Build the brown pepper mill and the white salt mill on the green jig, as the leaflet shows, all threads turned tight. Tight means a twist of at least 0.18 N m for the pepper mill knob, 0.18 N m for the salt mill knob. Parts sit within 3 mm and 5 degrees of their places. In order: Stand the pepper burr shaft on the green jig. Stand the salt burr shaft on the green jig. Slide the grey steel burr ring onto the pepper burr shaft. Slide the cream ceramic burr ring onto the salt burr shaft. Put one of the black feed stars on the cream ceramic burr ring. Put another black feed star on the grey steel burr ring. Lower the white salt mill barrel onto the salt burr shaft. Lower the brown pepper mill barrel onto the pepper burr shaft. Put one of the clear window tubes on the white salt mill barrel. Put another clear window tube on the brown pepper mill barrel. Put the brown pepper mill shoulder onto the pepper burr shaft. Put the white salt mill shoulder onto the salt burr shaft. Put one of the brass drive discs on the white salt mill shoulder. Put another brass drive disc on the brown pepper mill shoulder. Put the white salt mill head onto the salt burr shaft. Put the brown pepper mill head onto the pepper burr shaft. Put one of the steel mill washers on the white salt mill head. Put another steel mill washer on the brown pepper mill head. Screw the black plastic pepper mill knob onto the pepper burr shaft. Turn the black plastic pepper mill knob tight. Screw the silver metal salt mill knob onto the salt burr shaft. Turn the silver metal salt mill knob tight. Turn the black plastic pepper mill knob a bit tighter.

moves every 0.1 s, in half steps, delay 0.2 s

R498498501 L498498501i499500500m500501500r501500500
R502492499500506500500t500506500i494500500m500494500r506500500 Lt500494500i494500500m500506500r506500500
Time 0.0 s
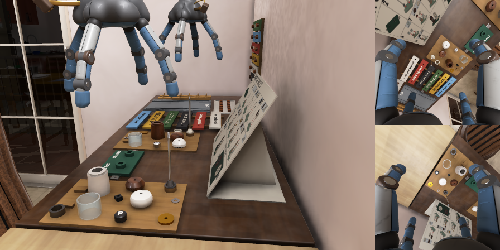C517 R467519384500600500528500596196t500390679i609500679m500609679r391500679e371455343 L501512503500600500471500404196t500610679i610500679m500390679r390500679e410448453

R509482496500514500500t500512500i489500500m500489500r511500500 Lt500488500i488500500m500512500r512500500
R525474491500526500500t500511500i489500500m500489500r511500500 L498496504t500489500i488500500m500512500r512500500
R542468484500538500500t500509500i489500500m500489500r511500500 Lt500491500i489500500m500511500r511500500
R553468479499546498500t500506500i489500500m500489500r511500500 L498496501t500494500i489500500m500511500r511500500
R558472476499548498500t500505500i489500500m500489500r511500500 L498496501t500495500i489500500m500511500r511500500
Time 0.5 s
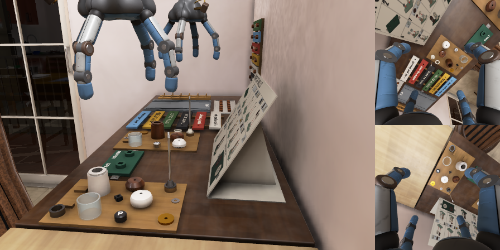C517 R472515382500600500543500590176t500402679i598500679m500598679r402500679e374454344 L501511503500600500471500404175t500598679i597500679m500403679r403500679e410448453

R551478479499540498500t500505500i489500500m500489500r511500500 Lt500494500i489500500m500511500r511500500
R533486485499528498500t500507500i489500500m500489500r511500500 L497496502t500493500i489500500m500511500r511500500
R516494492499516498500t500508500i489500500m500489500r511500500 Lt500492500i489500500m500511500r511500500
R505496497t500508500i489500500m500489500r511500500 Lt500492500i489500500m500511500r512500500
Rt500508500i489500500m500489500r511500500 Lt500491500i488500500m500512500r512500500
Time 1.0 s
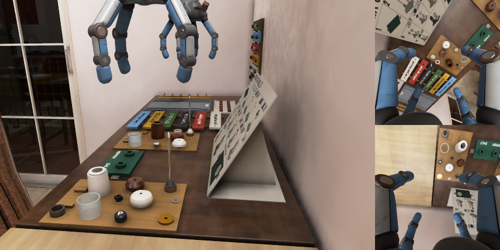C517 R485510376500600500572500570149t500412679i581500679m500581679r419500679e384449347 L501511503500600500471500404149t500588679i580500679m500420679r419500679e410448453

Rt500509500i489500500m500489500r511500500 Lt500491500i488500500m500512500r512500500
Rt500509500i488500500m500488500r512500500 Lt500491500i488500500m500512500r512500500
Rt500509500i488500500m500488500r512500500 Lt500491500i488500500m500512500r512500500
Rt500510500i488500500m500488500r512500500 Lt500490500i488500500m500512500r512500500
R496498505t500511500i487500500m500487500r513500500 L498498504t500488500i488500500m500512500r512500500
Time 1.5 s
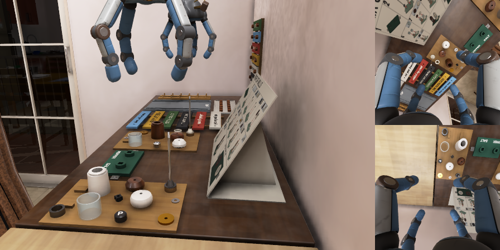C517 R485509376500600500573500569119t500426679i564500679m500564679r436500679e384449347 L501511503500600500471500404117t500574679i563500679m500437679r437500679e410448453

Rt500512500i487500500m500487500r513500500 Lt500488500i487500500m500513500r513500500
Rt500512500i487500500m500487500r513500500 Lt500488500i487500500m500513500r513500500
Rt500513500i487500500m500487500r513500500 L497498502t500487500i487500500m500513500r513500500
Rt500513499i487500499m500487499r513500499 Lt500487500i487500500m500513500r513500500
Rt500513499i487500499m500487499r513500499 Lt500487500i487500500m500513500r513500500
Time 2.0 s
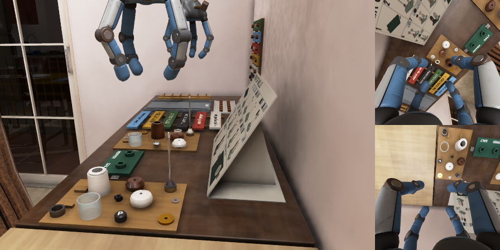C517 R485509376500600500573500569082t500444679i545500679m500546679r455500679e384449347 L501511504500600500471500404081t500556679i544500679m500455679r456500679e410448453

Rt500513500i487500500m500487500r513500500 Lt500487499i487500499m500513499r513500499
Rt500512500i488500500m500488500r512500500 Lt500487499i486500499m500514499r514500499
Rt500512500i488500500m500488500r512500500 Lt500487500i494500500m500508500r506500500
Rt500512500i494500500m500494500r506500500 L498498501t500489500i495500500m500505500r505500500
Rt500512500i495500500m500495500r505500500 L500498500500504500500t500488500i496500500m500504500r504500500
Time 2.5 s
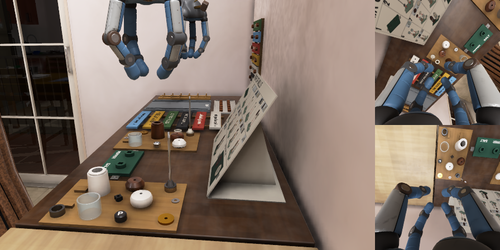C517 R485509376500600500573500569043t500464679i527500679m500527679r473500679e384449347 L501511504500600500471500404041t500535679i525500679m500475679r475500679e410448453

Rt500502499i496500498m500496498r504500498 L502496496502508499500t500496498i490500496m500509496r510500496
Rt500508495i483500492m500483492r517500492 L504494492503510498500t500499500i498500500m500502500r502500500
Rt500504500i499500500m500499500r501500500 L505492489503512498500t500499500i499500500m500501500r501500500
Rt500506499i493500497m500493497r507500497 L507492486503514498500t500489495i488500493m500513493r512500493
Rt500512494i485500490m500485490r515500490 L510490482506518498500t500500501i501500501m500499501r499500501
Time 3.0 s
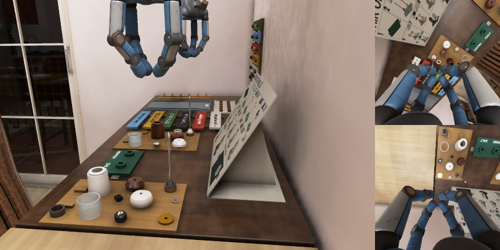C517 R485509376500600500573500569017t500477676i513500675m500513675r487500675e384449347 L502510502501600502466502406023t500524678i519500678m500482678r482500678e409448453

Rt500500501i505500502m500505502r495500502 L511488481506522498500t500501501i501500501m500499501r499500501
L512488478506524498500t500497499i494500497m500506497r506500497
Ri510501505m500509505r490501505 L513488472508526497500t500501500i503500501m500497501r497500501
L512486468509530496500t500500501i505500502m500495502r495500502
L512484463509534496500
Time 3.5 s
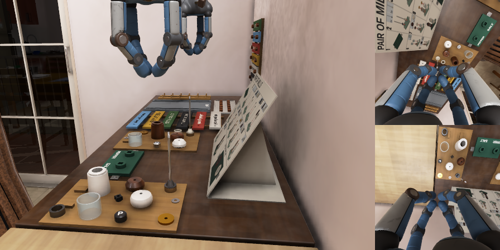C517 R485509376500600500573500569017t500481678i517500677m500517678r483500677e384449347 L506507496503600507448508415012t500518677i513500675m500487676r487500675e407449452

L514484460511536498500
L515484457511536498500
L513484453512538497500
L511484447512540497500
L510482446513540498500
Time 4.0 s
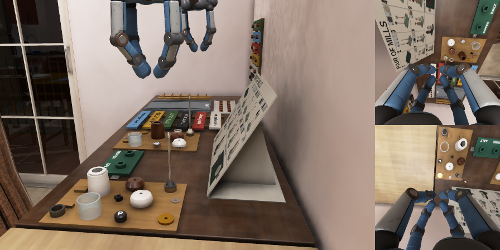C517 R485509376500600500573500569021t500480679i520500679m500520679r480500679e384449347 L510503485509598516423517438021t500520679i520500679m500480679r480500679e403451452

L509482444515538497500e492510505
L509484444515538497500e491512508
L505484446514534496500e493510507
L505484449513530494500e494510509
L504486452513524494500e497512514
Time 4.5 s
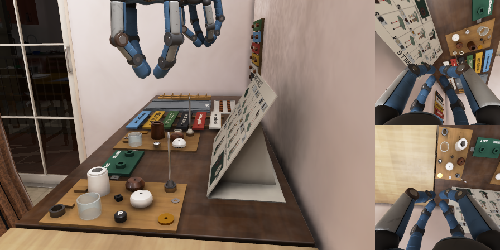C517 R485509376500600500573500569021t500480679i520500679m500520679r480500679e384449347 L514498469519595525407525473021t500520679i520500679m500480679r480500679e399455453

L505488456510518493500e503512515
L505490463506510491500e505512518
L504492469503504491500e504512521
L500496474502498489500e506514524
L500500478500494488500e509514528
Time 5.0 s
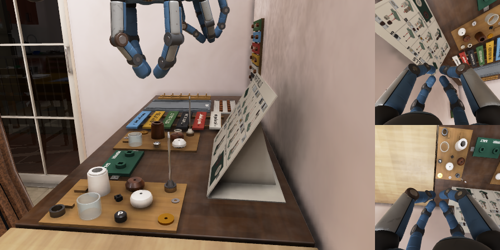C517 R485509376500600500573500569021t500480679i520500679m500520679r480500679e384449347 L516495456529591530406533492021t500520679i520500679m500480679r480500679e396459456

L497504481498490487500e508514531
L493508483497486488500e508516531
R497498502 L489516483495486489500e506516532
L485520484495486489500e505516533
L479524483495486489500e503516534
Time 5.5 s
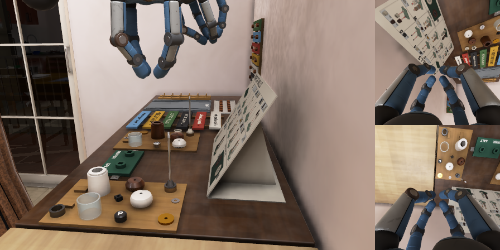C517 R485510376500600500573500569021t500480679i520500679m500520679r480500679e384449347 L516496450537587533411543484021t500520679i520500679m500480679r480500679e397464464

L476530482495488492500e503516534
L475534483493488493500e505514533
L473538484491488497500e506512532
L473538484488490500500e511508531
L478532485484492505500e518504531
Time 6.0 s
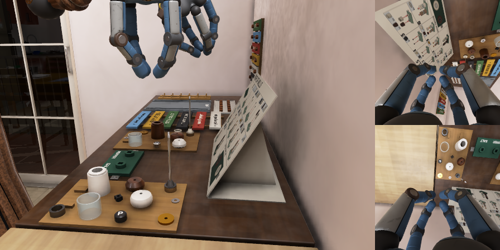C517 R485509376500600500573500569021t500480679i520500679m500520679r480500679e384449347 L510505444540585534418550471021t500520679i520500679m500480679r480500679e396469474

L483526489482496509500e523500528
L488520493482498512500e528498527
L494512494483500514500e533494524
L498506497481502515500e537492524
L499502498482502517500e538490525
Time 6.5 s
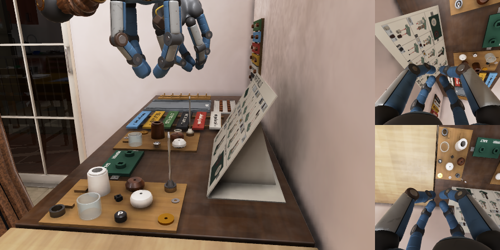C517 R485509376500600500573500569021t500480679i520500679m500520679r480500679e384449347 L505513440532592524417539460021t500520679i520500679m500480679r480500679e400471483

L499500503482504517500e536490526
L499498506482504517500e536490529
L496496508480504518500e534488530
L494494509482504517500e535488532
L492494510483504518500e535488535
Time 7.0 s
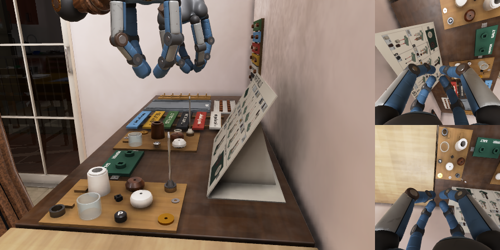C517 R485509376500600500573500569021t500480679i520500679m500520679r480500679e384449347 L504514438518598509412520458021t500520679i520500679m500480679r480500679e407470491

L490494514483506518500e533488536
L488494518483506518500e530488538
L484492520483504518500e530488538
L481492522486504519500e528488539
L479492523486506519500e526488540
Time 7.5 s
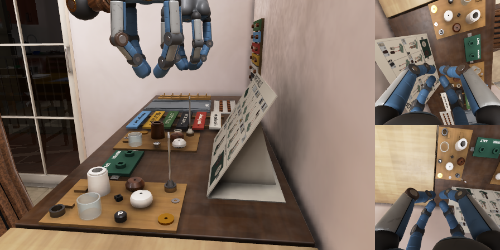C517 R485509376500600500573500569021t500480679i520500679m500520679r480500679e384449347 L501513441502600493408499460021t500520679i520500679m500480679r480500679e414469501

L479492526486506519500e525488541
L475490528486506519500e523488542
L474490529485506522500e521488543
L473490532487506520500e521488543
L474488534486506519500e520486545
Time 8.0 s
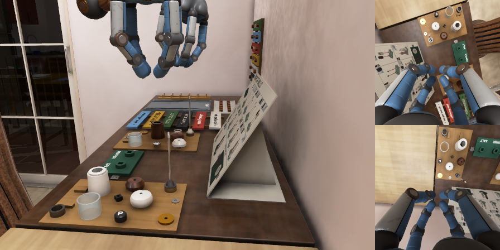C517 R485509376500600500573500569021t500480679i520500679m500520679r480500679e384449347 L494512447484597481408479466021t500520679i520500679m500480679r480500679e418467513

L473484532486506519500e517484544
L475482531487508516500e520482545
L478480529489512512500e524480547
L487476523487516506500e529474548
L498472516489520498500e536464548
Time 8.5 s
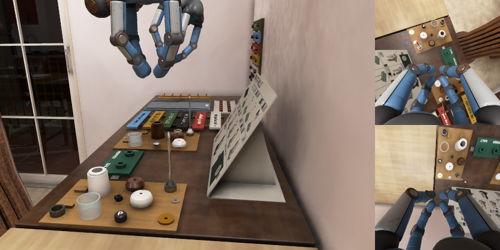C517 R485509376500600500573500569021t500480679i520500679m500520679r480500679e384449347 L487508455468590471411461476021t500520679i520500679m500480679r480500679e421465526

L510472508492526491500e544456545
L517476501495528484500e549452538
L521480496495528482500e545450533
L523484495496528479500e542450527
L521488496498528479500e540452524
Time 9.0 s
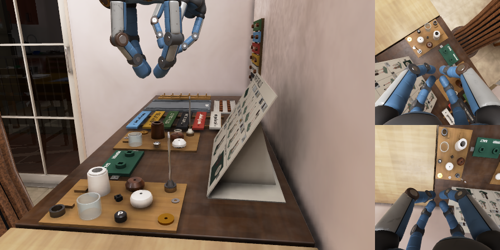C517 R485509376500600500573500569021t500480679i520500679m500520679r480500679e384449347 L489502457468590472406466499021t500520679i520500679m500480679r480500679e429457540

L518490498500526478500e539452522
L516492499501526480500e536452522
L514496503501526483500e532452520
L514500507501526483500e529454519
L511500510502524484500e526454519
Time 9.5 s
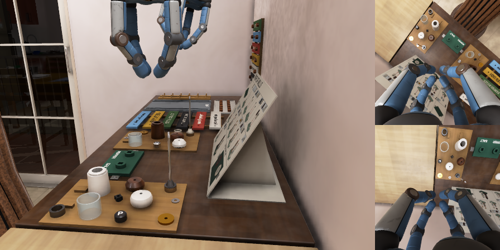C517 R485509376500600500573500569021t500480679i520500679m500520679r480500679e384449347 L495500457479596479404485525021t500520679i520500679m500480679r480500679e438444548

L508502512503522486500e525456517
L508504516504522488500e523458513
L508506519502522489500e522458515
L506508520503520491500e519458514
L504508521503520491500e519462511
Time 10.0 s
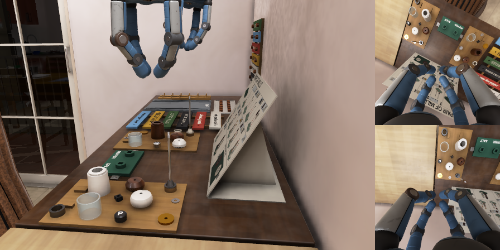C517 R485509376500600500573500569021t500480679i520500679m500520679r480500679e384449347 L499501460488598485411496546021t500520679i520500679m500480679r480500679e444432555

L505508523504520492500e517464511
L505508526504518492500e515464509
L502508525504516492500e513466508
L500508526504514495500e512468507
L501508528505514497500e512470504
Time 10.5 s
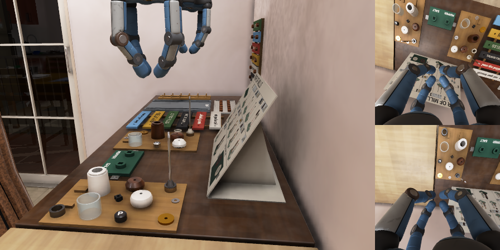C517 R485509376500600500573500569021t500480679i520500679m500520679r480500679e384449347 L501504467494599491421501562021t500520679i520500679m500480679r480500679e448422560

R497498499 L501508528505512497500e511472505
L499506524504512495500e509474506
L501504523504512495500e508476504
L499506524503510498500e509480499
L498506523503508498500e507482500
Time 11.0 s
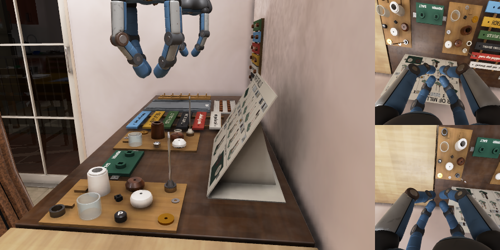C517 R485509376500600500573500569021t500480679i520500679m500520679r480500679e384449347 L502507474498600496430502571021t500520679i520500679m500480679r480500679e450413564

L499504520503506498500e506484498
L499502517503506498500e506486498
L499502517502506499500e506488498
L497502514502506499500e505490497
L498500511502504499500e506492494
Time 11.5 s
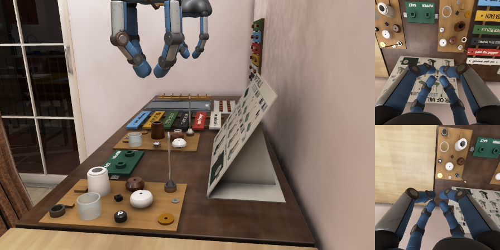C517 R485509377500600500573500569021t500480679i520500679m500520679r480500679e384449347 L503509480500600499435501576021t500520679i520500679m500480679r480500679e451408567

L498500508502504499500e506496491
L497500507e504500492
hold
hold
hold
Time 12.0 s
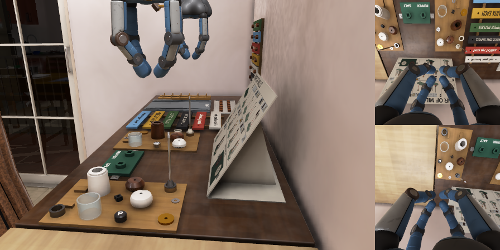C517 R485509376500600500573500569021t500480679i520500679m500520679r480500679e384449347 L503510483500600500438500578021t500520679i520500679m500480679r480500679e451405568

hold
hold
L495498496
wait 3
B498501504
B492503518
B485505535
